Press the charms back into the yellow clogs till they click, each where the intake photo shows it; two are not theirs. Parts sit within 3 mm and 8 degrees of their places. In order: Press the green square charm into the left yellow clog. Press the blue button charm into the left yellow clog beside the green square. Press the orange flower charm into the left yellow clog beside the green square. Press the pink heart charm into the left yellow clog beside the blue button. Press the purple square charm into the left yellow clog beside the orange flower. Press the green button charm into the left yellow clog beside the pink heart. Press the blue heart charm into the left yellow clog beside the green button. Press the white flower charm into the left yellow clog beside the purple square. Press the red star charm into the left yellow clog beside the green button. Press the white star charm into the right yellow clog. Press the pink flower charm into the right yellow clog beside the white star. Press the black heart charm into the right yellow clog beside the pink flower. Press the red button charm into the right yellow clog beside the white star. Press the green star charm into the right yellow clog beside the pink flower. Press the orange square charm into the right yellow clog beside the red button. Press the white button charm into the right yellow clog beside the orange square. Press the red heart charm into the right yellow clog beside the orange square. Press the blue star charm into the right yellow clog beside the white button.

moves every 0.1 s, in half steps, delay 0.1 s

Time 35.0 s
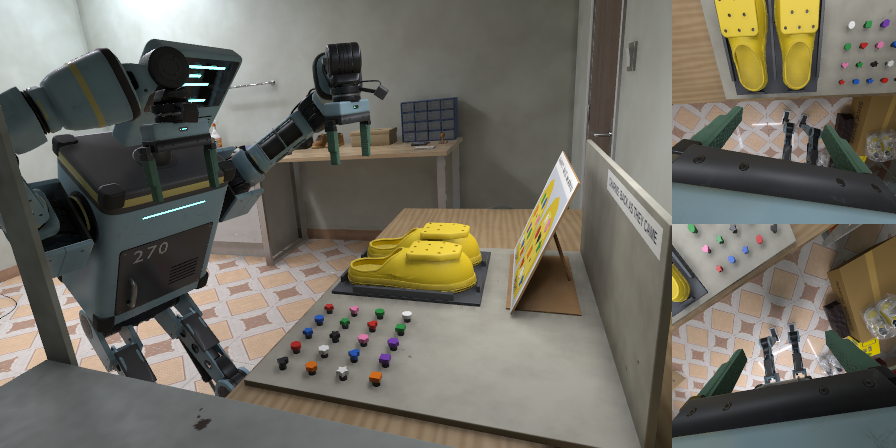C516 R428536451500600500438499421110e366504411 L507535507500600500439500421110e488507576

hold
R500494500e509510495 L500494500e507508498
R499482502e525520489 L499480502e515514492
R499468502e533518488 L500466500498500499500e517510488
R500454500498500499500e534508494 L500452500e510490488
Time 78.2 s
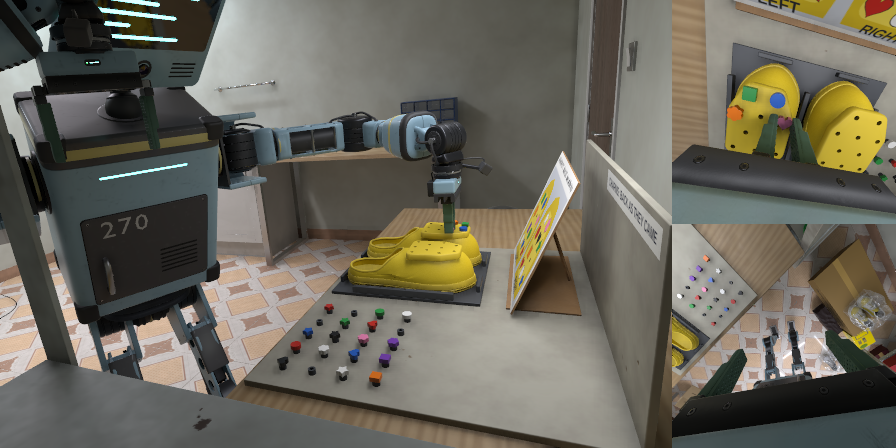C516 R422511404500600500422500437110e358491378 L561583503500600500462500407018e512524563

L497496500500500500504
L500496500
L502488501
L498478496
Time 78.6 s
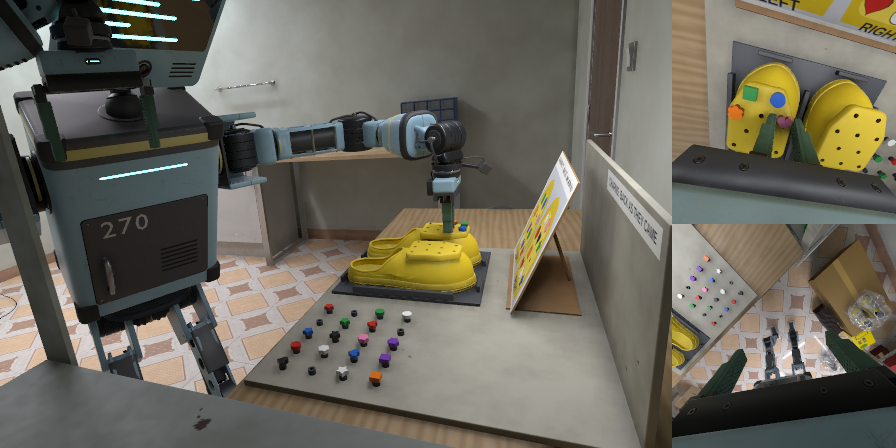C516 R422511404500600500422500437110e358490378 L561582503500600500462500407022e512524563

L486472476
L473474449500500500510
L460484426
L455494410e517488452
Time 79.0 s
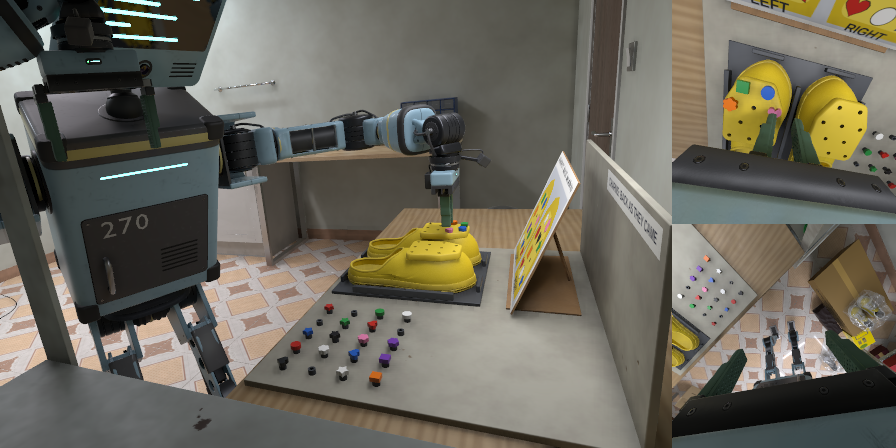C516 R422511404500600500422500437110e358490378 L558577498500600500462500407022e513523560

L450502404
L450504404
L449510405499500502500
L449512405
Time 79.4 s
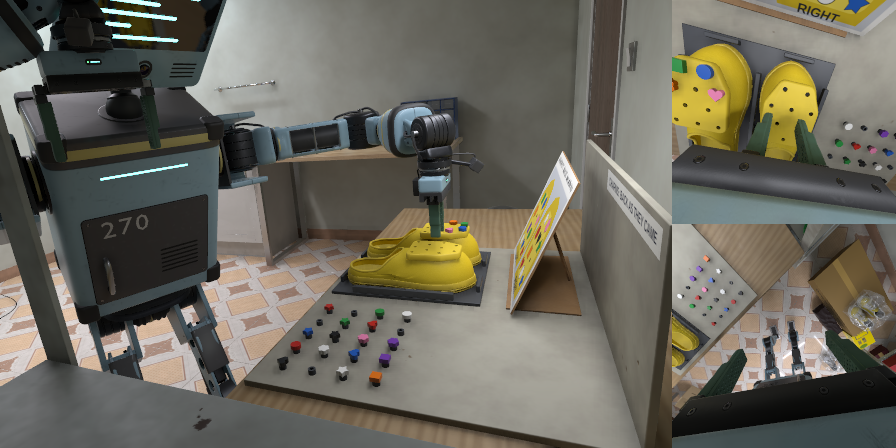C516 R422511404500600500422500437110e358490378 L547576476501600500462500407032e517522545

L450514407
L450516407e506494421
L450518407
L450518407
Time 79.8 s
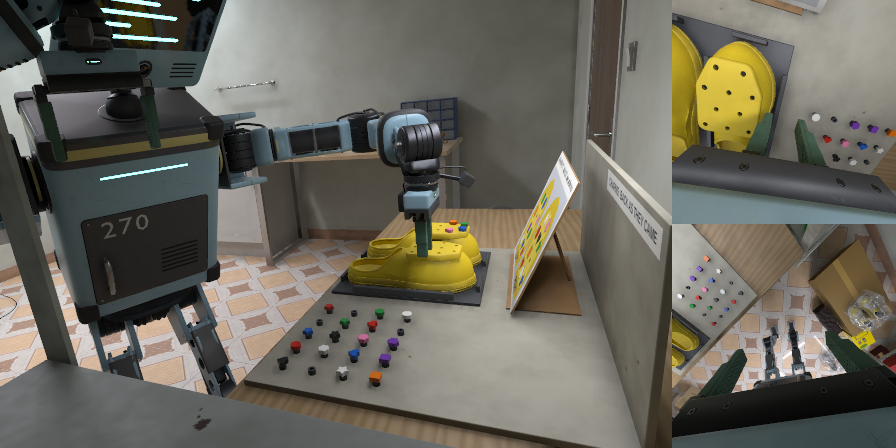C516 R422511404500600500422500437110e358490378 L536580455500600500462500407032e519521528

L450522407
L452522408
L452524408499500502500
L450528409
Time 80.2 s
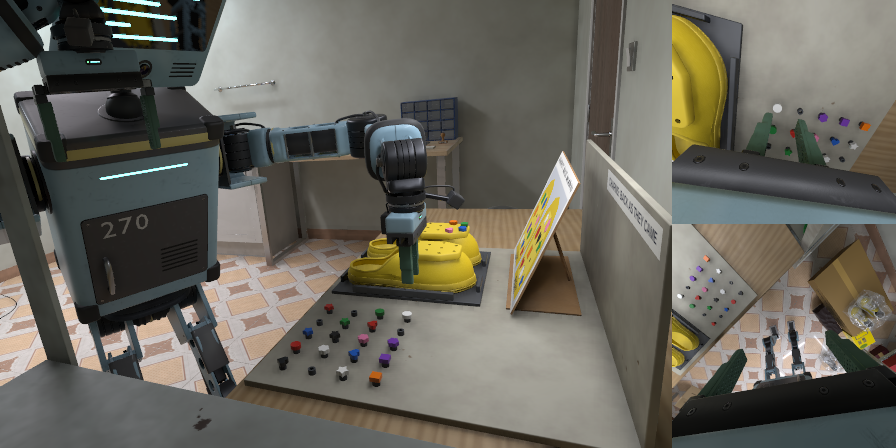C516 R422511404500600500422500437110e358490378 L527583438500600500462500407032e517523514

L452534411
L454538415
L459540424
L467540439
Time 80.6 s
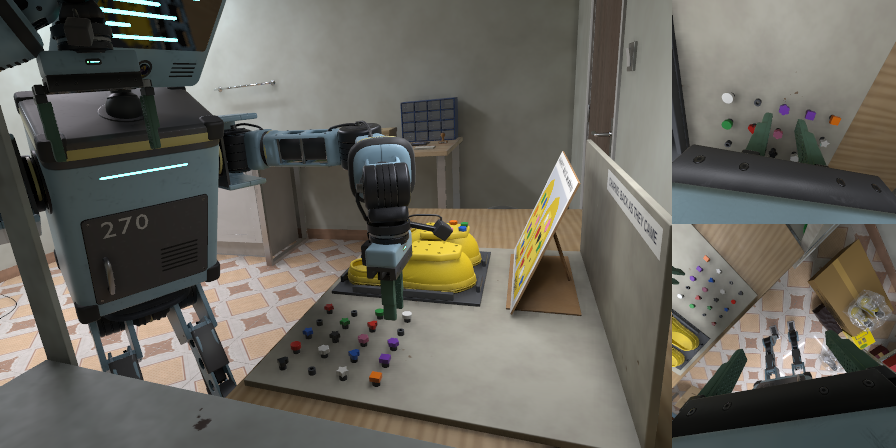C516 R422511404500600500422500437110e358490378 L516590418500600500462500407032e511527494

L481536463
L491528482500500500500
L499514494
hold
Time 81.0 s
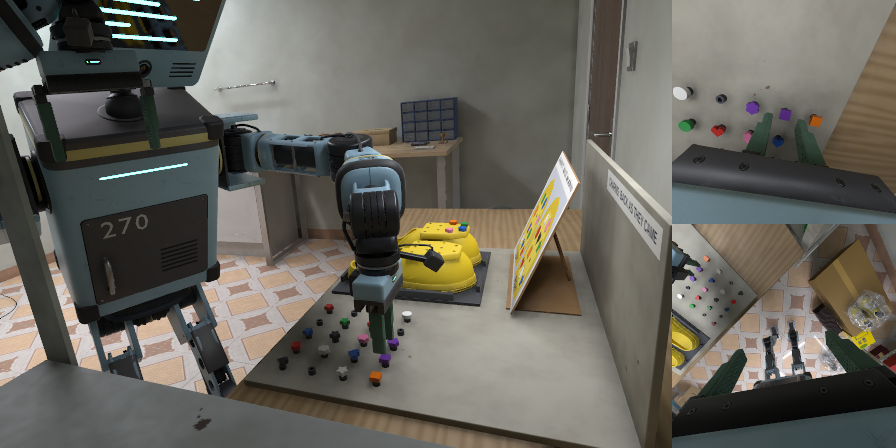C516 R422511404500600500422500437110e358490378 L512598409500600500462500407032e505531485

hold
hold
hold
L500512500
L500522500
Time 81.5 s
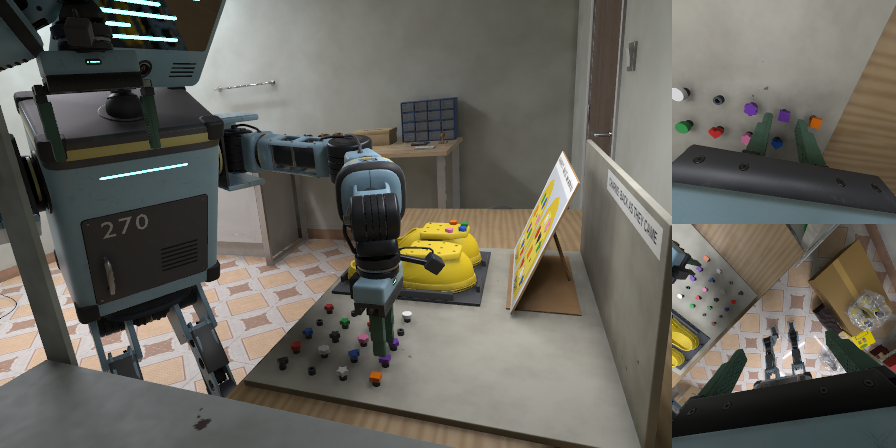C516 R422511404500600500422500437110e358490378 L512599409500600500462500407032e505532485

L500524500
L500518500
L500512500
L500506500
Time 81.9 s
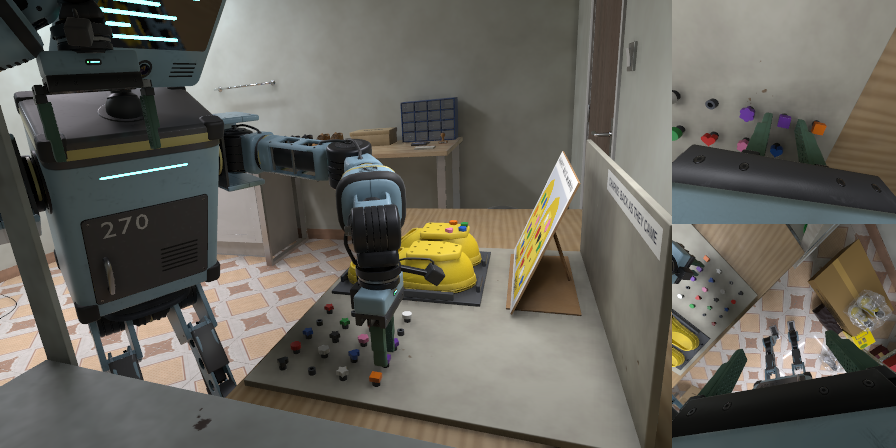C516 R422511404500600500422500437110e358490378 L512603409500600500462500407032e505534484

hold
L500502500500500500468
hold
hold
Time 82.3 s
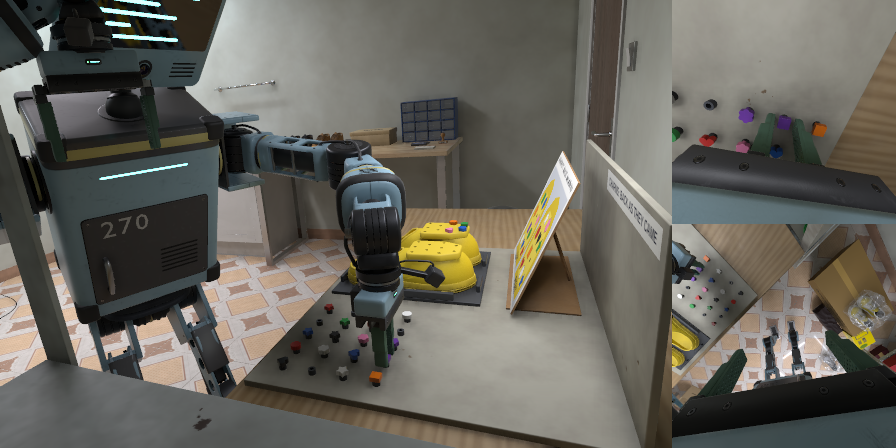C516 R422511404500600500422500437110e358490378 L512604409500600500462500407015e505534484

hold
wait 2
L502488501
L502474504
L509454518e517468520
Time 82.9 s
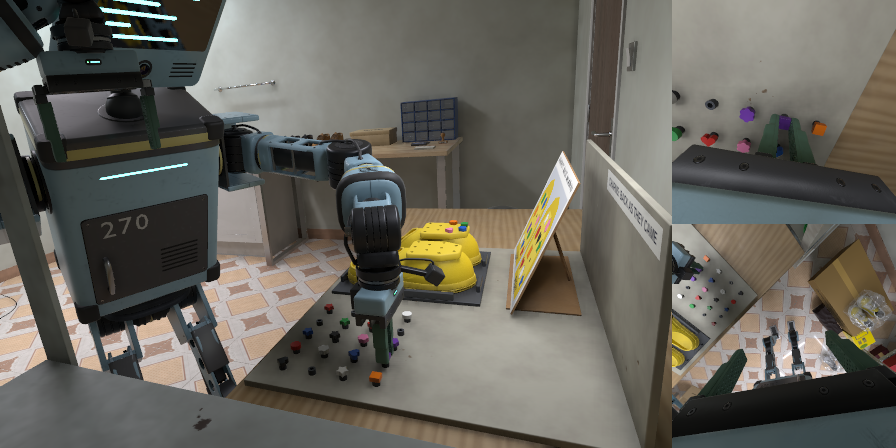C516 R422511404500600500422500437110e358490378 L512602409500600500462500407015e505534484

L515442536
L527438559
L534444578
L540454590
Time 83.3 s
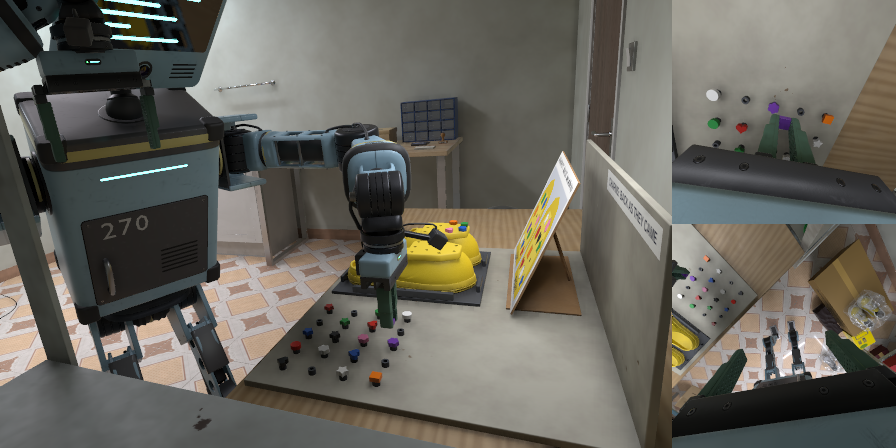C516 R422511404500600500422500437110e358491378 L516590419500600500462500407015e510527493

L541460594
L541466594
L541470594
L542476597
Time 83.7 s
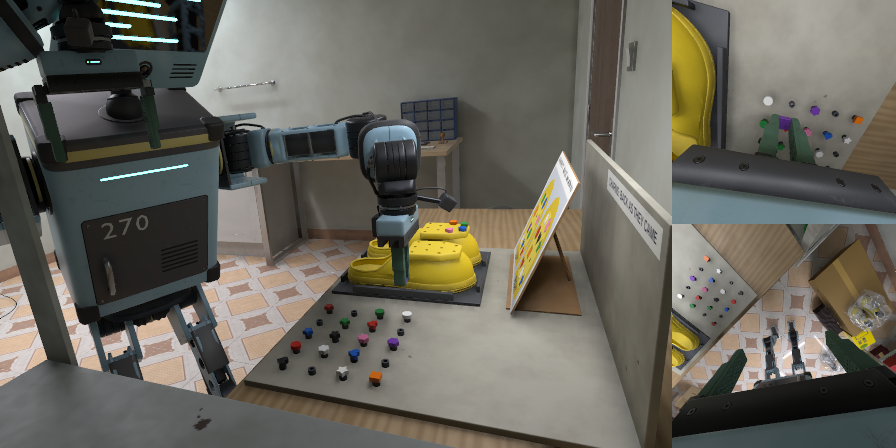C516 R422511404500600500422500437110e358491378 L525582439500600500462500407015e517523513

L543478598501500498500
L544480597e500486591
L543480598e495488587
L543482598
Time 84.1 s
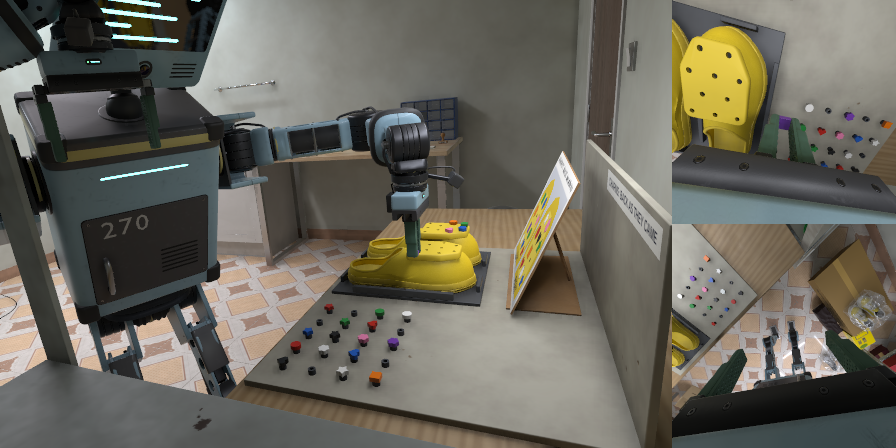C516 R422511404500600500422500437110e358490378 L535576462500600500462500407015e518520538

L543486598
L544486597
L545488600
L545490600
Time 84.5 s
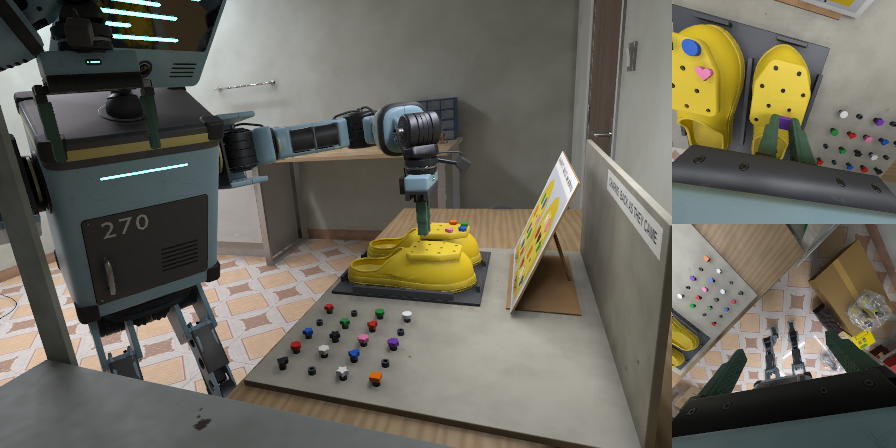C516 R422511404500600500422500437110e358491378 L544574484500600500462500407015e515522555

L545492600
L542496600
L542498597
L538502589501500498500
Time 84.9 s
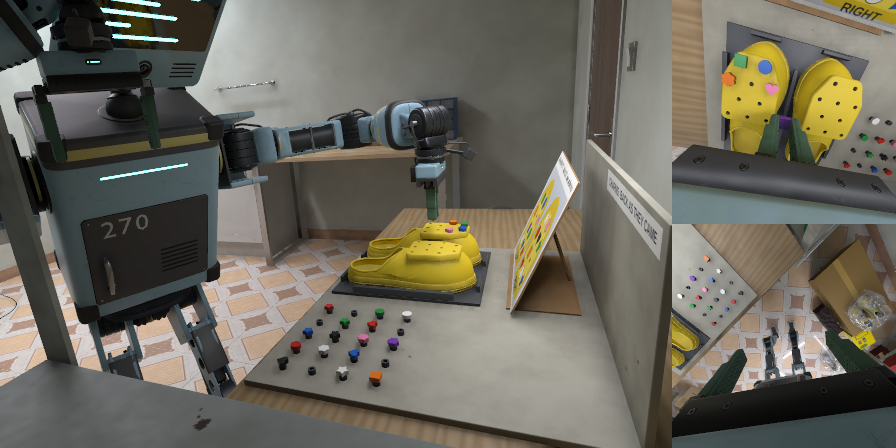C516 R422511404500600500422500437110e358491378 L553573505500600499462499407015e509523568

L534506575
L525512552
L513512529
L505508512
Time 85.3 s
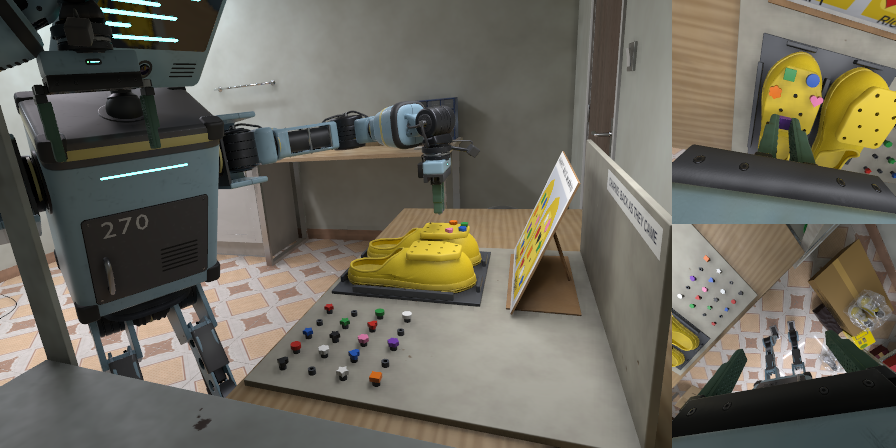C516 R422511404500600500422500437110e358491378 L558574517500600500462500407015e507524573

hold
hold
hold
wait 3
L498512499
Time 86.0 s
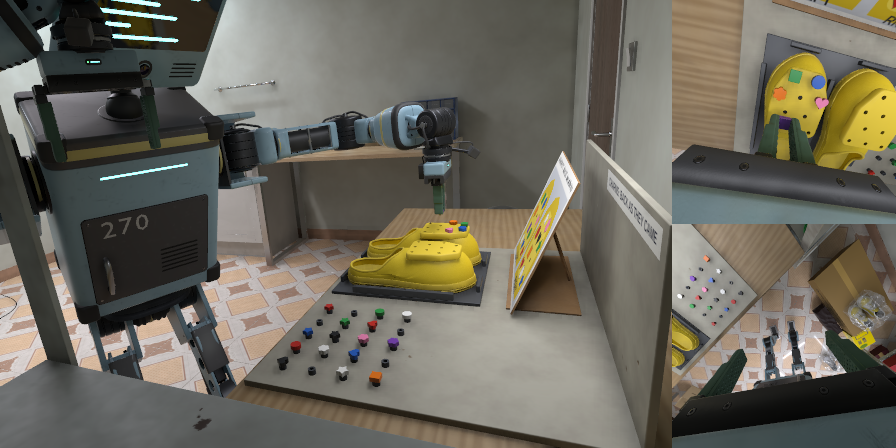C516 R422511404500600500422500437110e358491378 L558575518500600500462500407015e506524574

L500526497
L500530500
L500524500
L500516500
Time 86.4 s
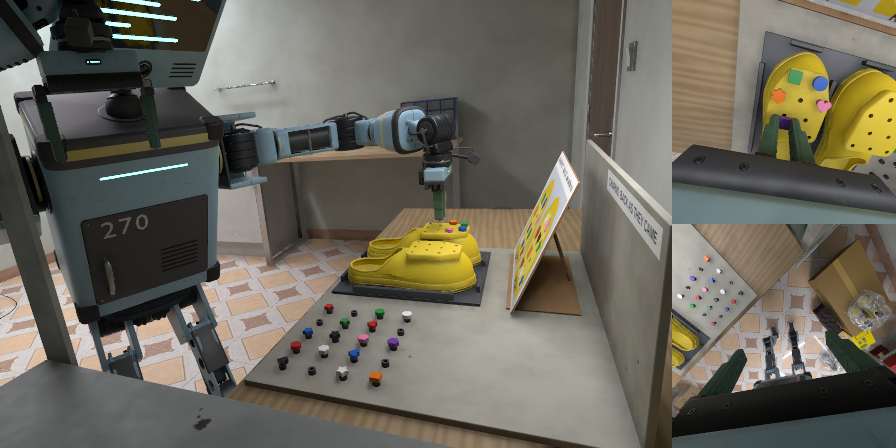C516 R422511404500600500422500437110e358491378 L558580518500600500462500407015e506525574

L500512500
L500510500
L500508500
hold
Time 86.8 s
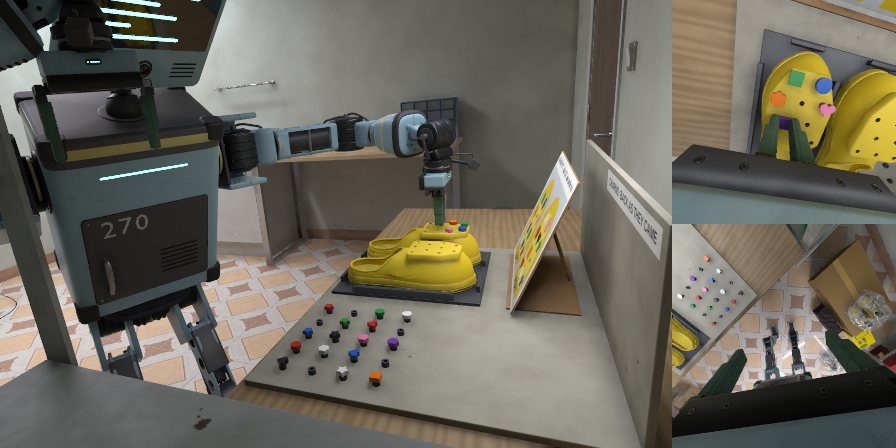C516 R422511404500600500422500437110e358491378 L558582517500600500462500407015e506525574

hold
L500512500
L500520500
L500528500
L500534500
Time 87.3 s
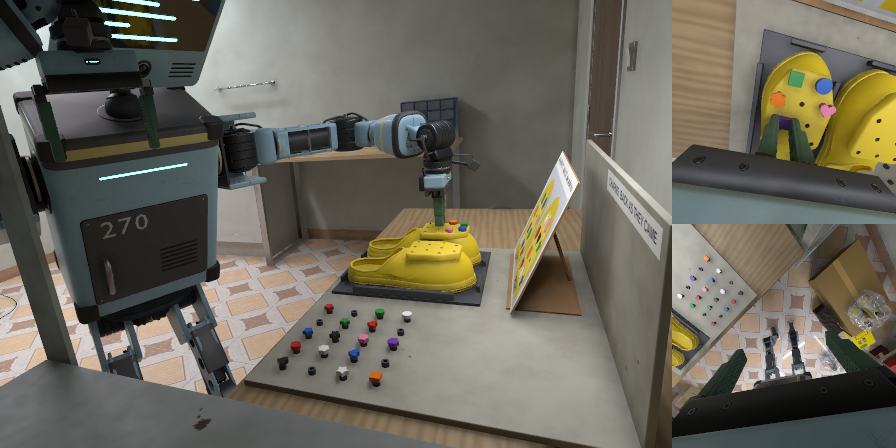C516 R422511404500600500422500437110e358490378 L558582517501600500462500407015e506525574

L500534500
hold
hold
L499518502
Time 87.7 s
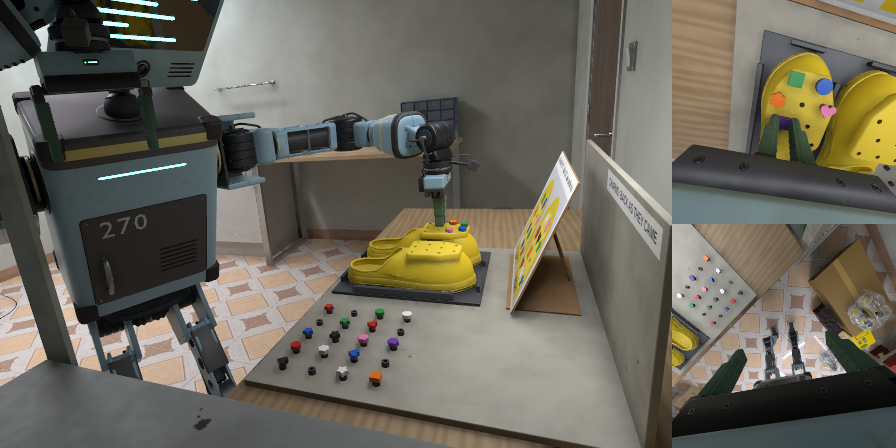C516 R422511404500600500422500437110e358491378 L558583517502600499462500407015e506525574

L499504502
L500500500
L498498499500502500510
L498498499500502500503
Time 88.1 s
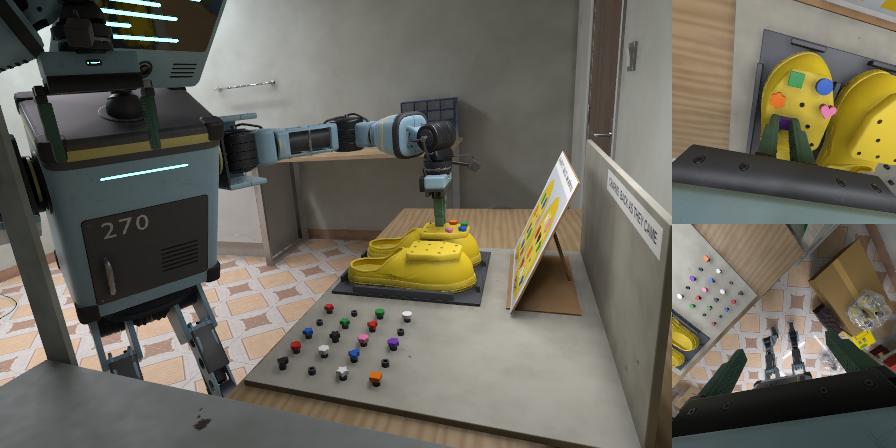C516 R422511404500600500422500437110e358491378 L558583517500600500462500407015e506525574

L500498500
L502490501
L497480497
L485472480
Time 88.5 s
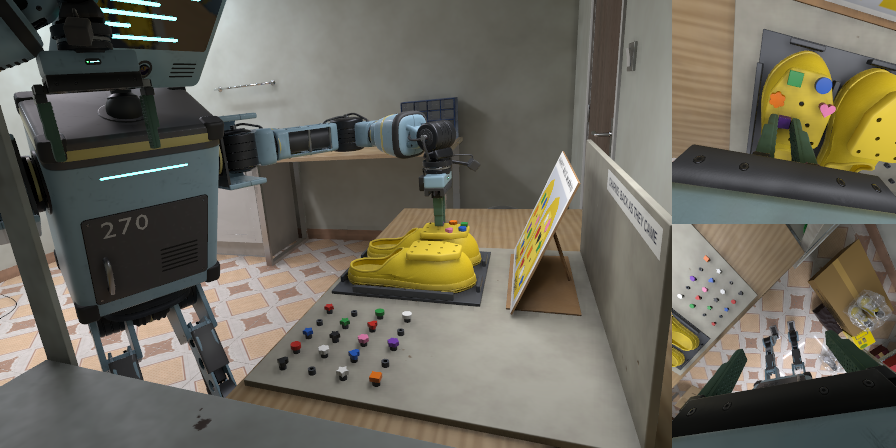C516 R422511404500600500422500437110e358490378 L558581517500600500461500408018e506525574

L470472457500500500514
L458476434
L450482422
L444488417e522490461
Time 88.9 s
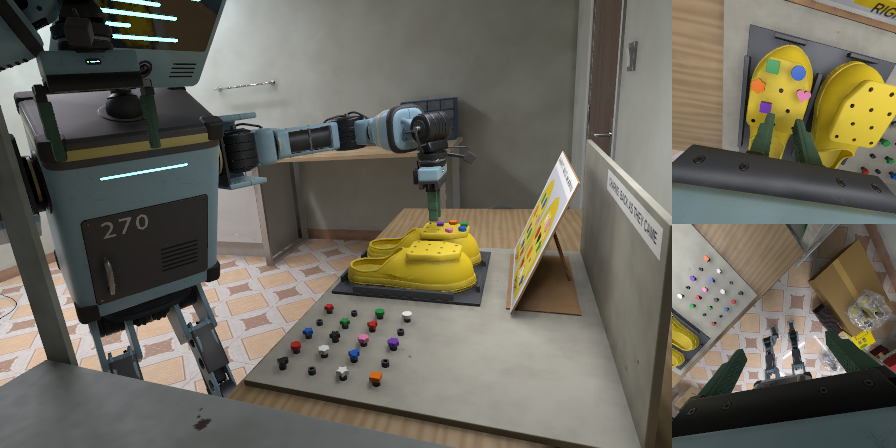C516 R422511404500600500422500437110e358490378 L553576509500600500461500408032e508524571

L443492416499498502500e523486457
L443496416
L443500416
L444504414
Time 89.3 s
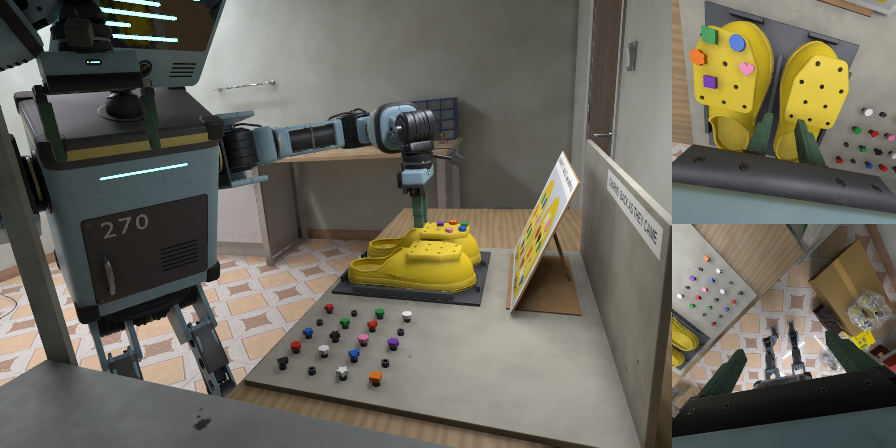C516 R422512404500600500422500437110e358491378 L541574491500600500462500407032e512522562

L442508413
L443514416e518492434
L444520417
L446528418
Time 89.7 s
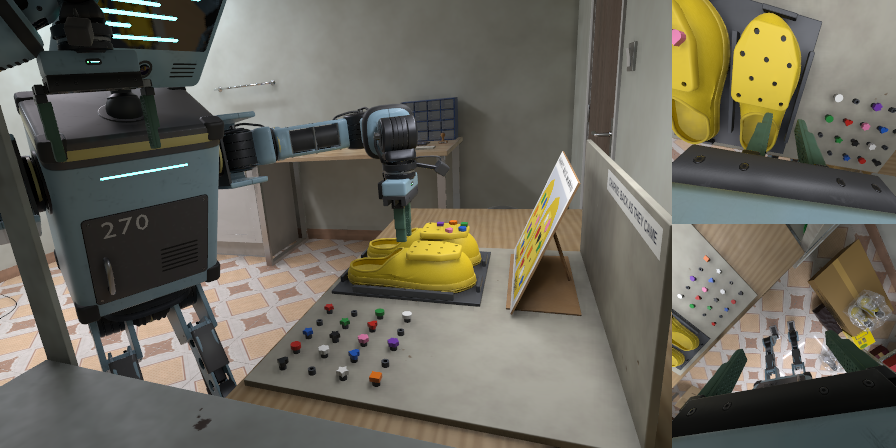C516 R422511404500600500422500437110e358491378 L529576472500600500462500407032e517521548

L447538422
L452552429
L459562437499500502500
L470566457
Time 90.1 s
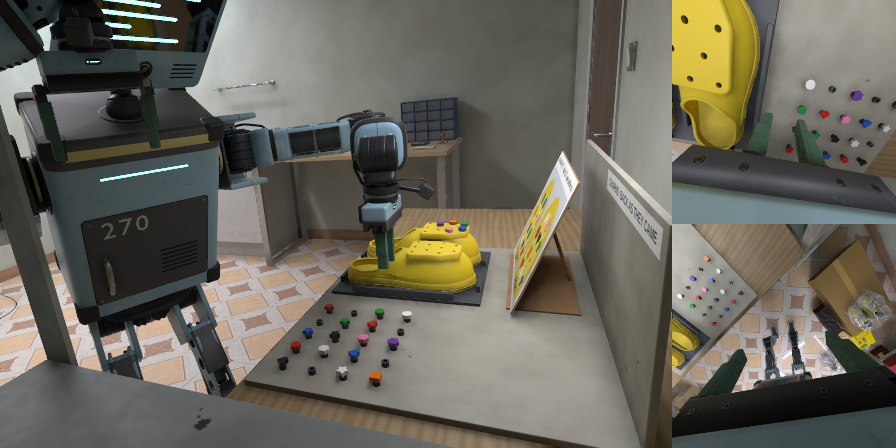C516 R422511404500600500422500437110e358491378 L516585454500600500462500407032e519524529

L482564475e498518467
L492550488
L498530496
L500516500
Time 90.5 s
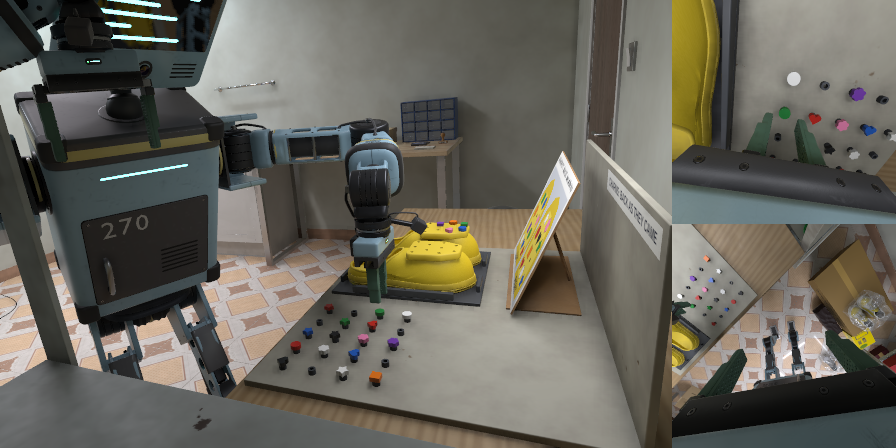C516 R422511404500600500422500437110e358491378 L513597449500600500462500407032e519528524

hold
hold
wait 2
L500510500
L498520499
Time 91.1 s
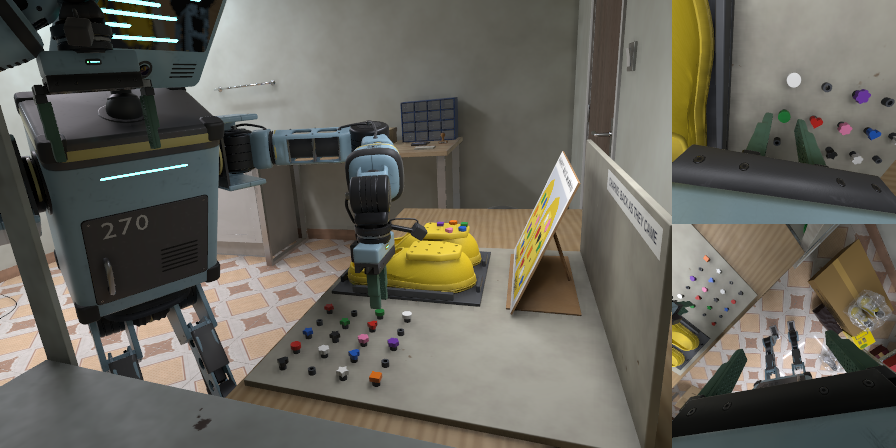C516 R422511404500600500422500437110e358491378 L513599449500600500462500407032e519528524

L498524499
L500518500
L502512501
L500506500
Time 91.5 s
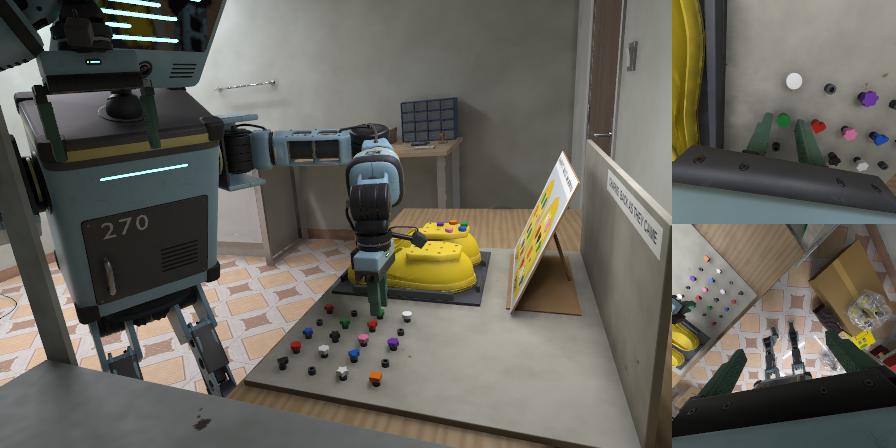C516 R422511404500600500422500437110e358491378 L513603449500600500462500407032e519530524

L500504500
hold
hold
L500500500500500500468
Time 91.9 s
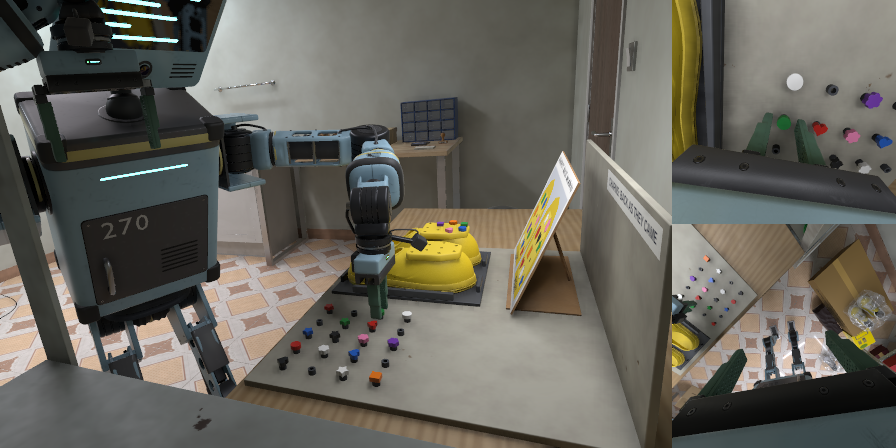C516 R422511404500600500422500437110e358491378 L513604449500600500462500407032e519530523

hold
hold
hold
hold
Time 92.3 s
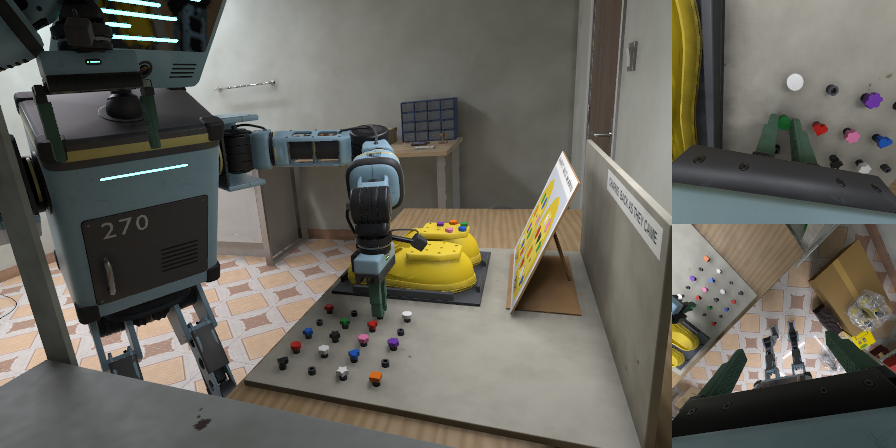C516 R422511404500600500422500437110e358491378 L513604449500600500462500407017e519530523

hold
L500488500
L502472501
L505450504
L510432513
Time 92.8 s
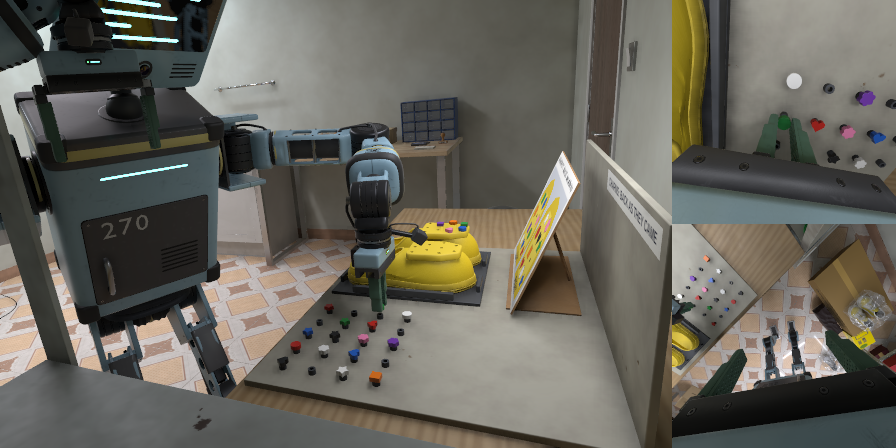C516 R422511404500600500422500437110e358491378 L513600449500600500462500407017e519529524

L518418528
L531416544
L542424559
L551438571e495478566
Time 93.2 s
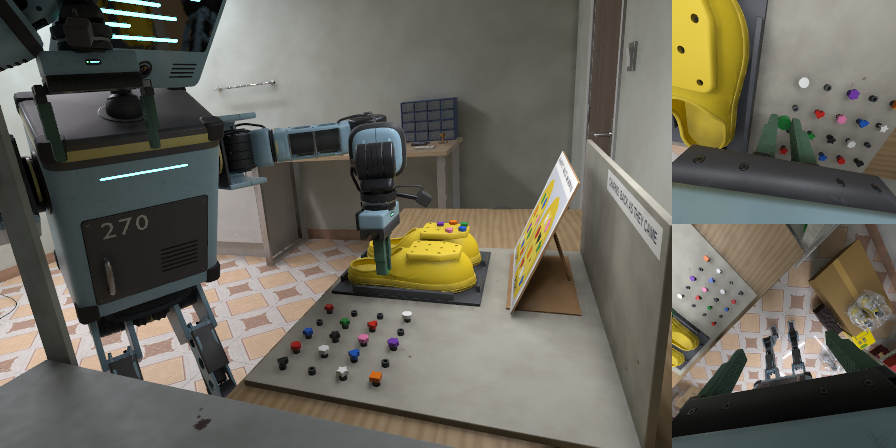C516 R422511404500600500422500437110e358491378 L518582456500600499462499407017e519523531

L555450577e491482570
L557460581e488494571
L560470584501500498500e485498568
L562480588
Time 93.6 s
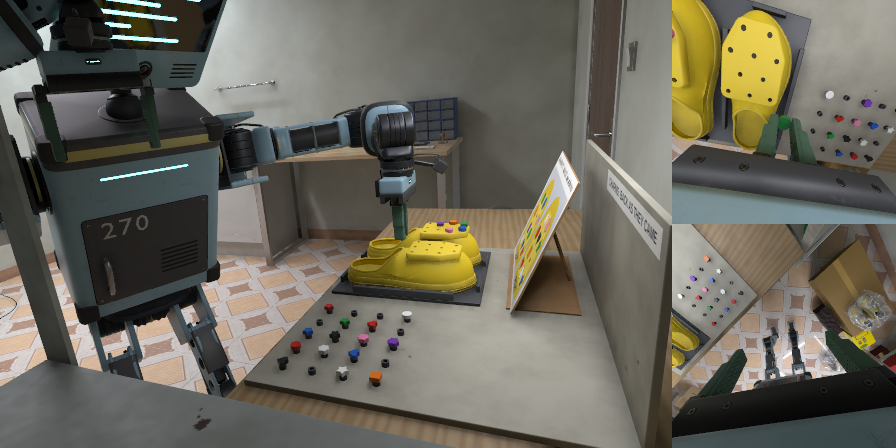C516 R422511404500600500422500437110e358491378 L530572473500600499462499407017e517520547

L562486588
L561494590
L564498589
L562506585501502498500
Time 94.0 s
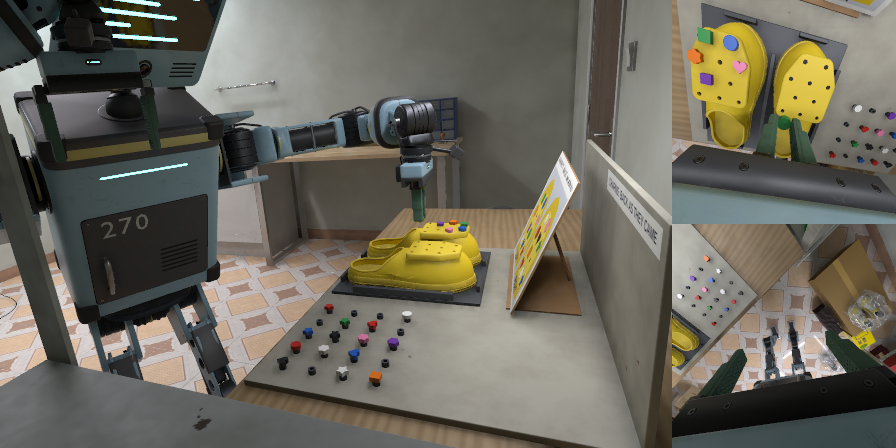C516 R422511404500600500422500437110e358491378 L543570492500600500462499407017e513521561

L554512576
L546518564
L531520544
L516518524
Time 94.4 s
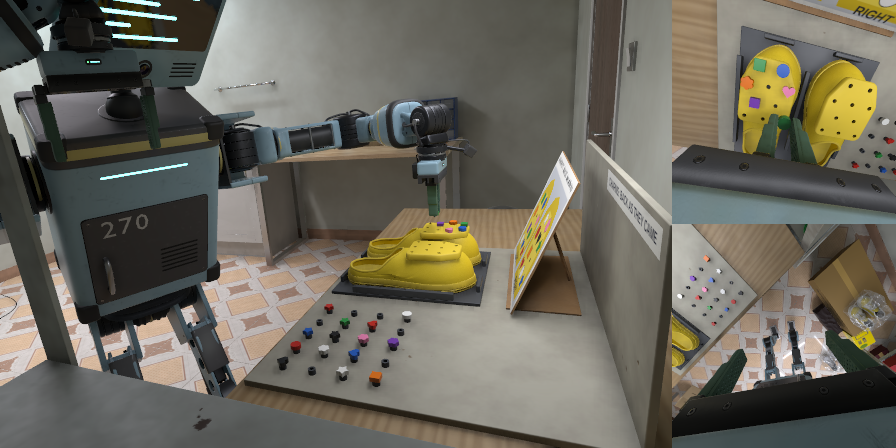C516 R422511404500600500422500437110e358490378 L554573508500600500461500408017e509523570

L506510508
L502504501
hold
hold
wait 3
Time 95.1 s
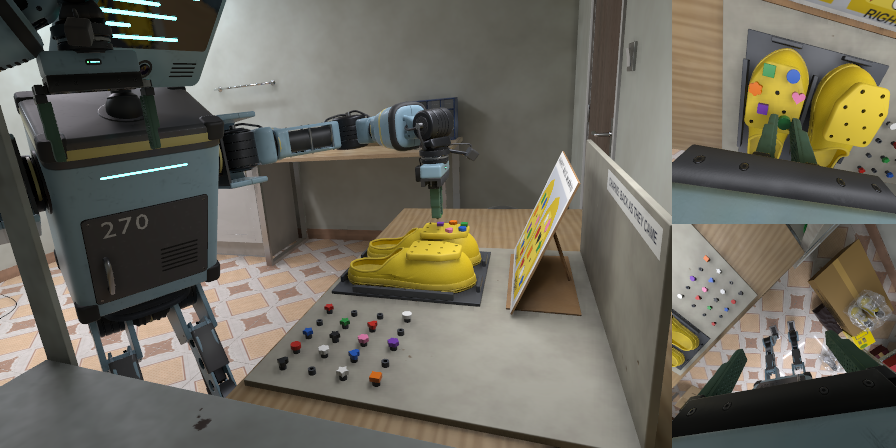C516 R422511404500600500422500437110e358490378 L555575510500600500461500408017e508524570

L500512500
L500526500
L500530500
L500524500
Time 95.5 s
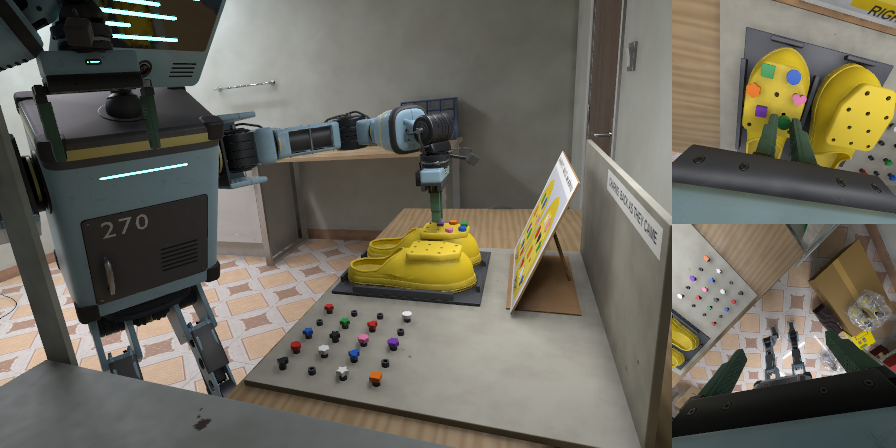C516 R422511404500600500422500437110e358490378 L555578509500600500461500408017e508524570

L499518502
L499512502
L500510500
L500508500
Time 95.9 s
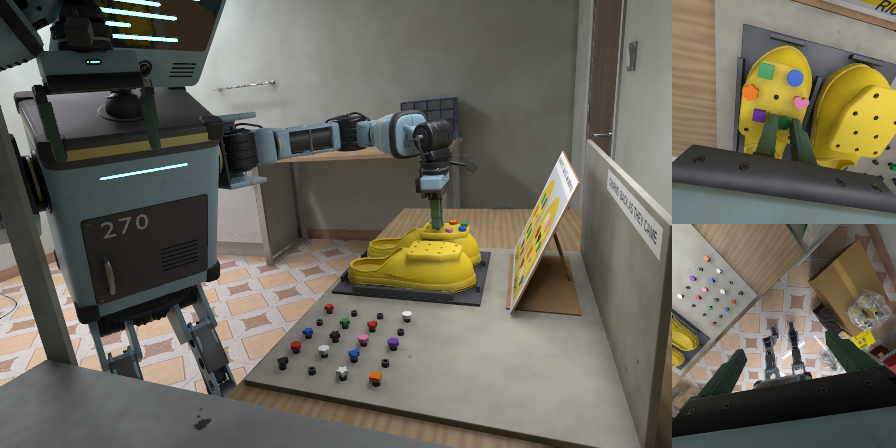C516 R422511404500600500422500437110e358490378 L555582510500600500461500408017e508525571

hold
L500502500
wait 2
L500512500
L500520500
L500528500
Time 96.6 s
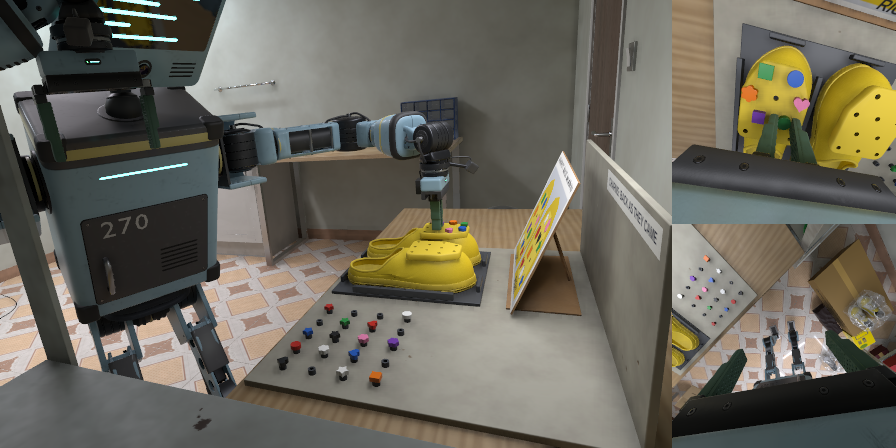C516 R422511404500600500422500437110e358490378 L555582510501600500461500408017e508525571

L500532500
L500534500
hold
hold
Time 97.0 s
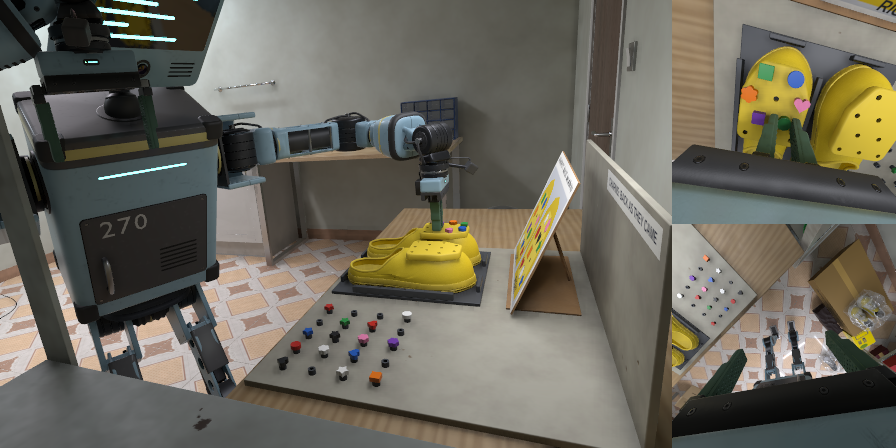C516 R422511404500600500422500437110e358491378 L555583510502600500462500408018e508525571

hold
L500512500
L500500500
L500496500
L500494500499500502510
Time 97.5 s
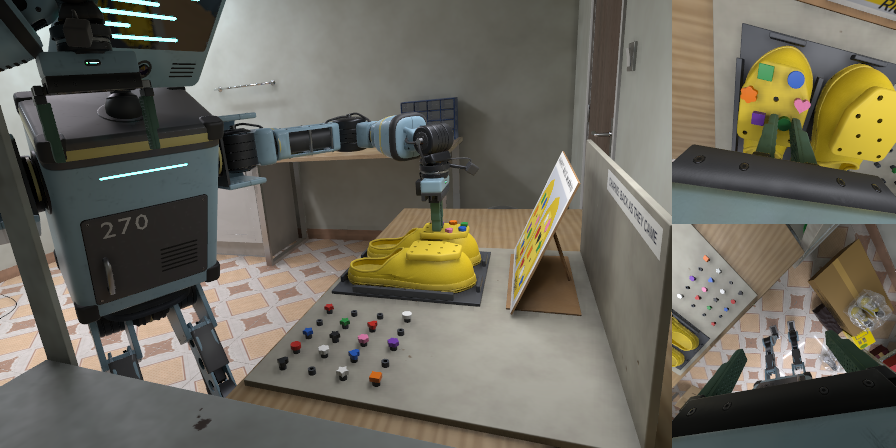C516 R422512404500600500422500437110e358491378 L555583509500600500461500408017e508525570

L498494499500500500504
L498494499
L500488500
L498478496
